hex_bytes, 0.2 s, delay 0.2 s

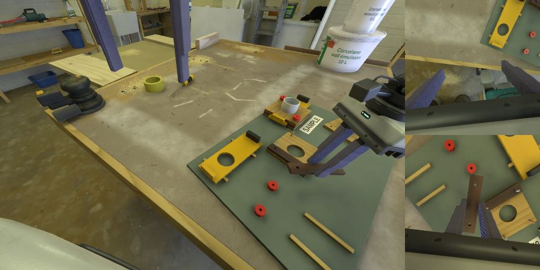R 281 325 229, -22 98 -1, 2 1 100, 27. L -98 110 286, 0 100 0, 94 0 -33, 128. Base. Camera 1300, 0 69 72, 100 0 0

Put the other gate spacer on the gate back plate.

7F1A9A7EF7387FBBBCFFF800800800800800800000800800800
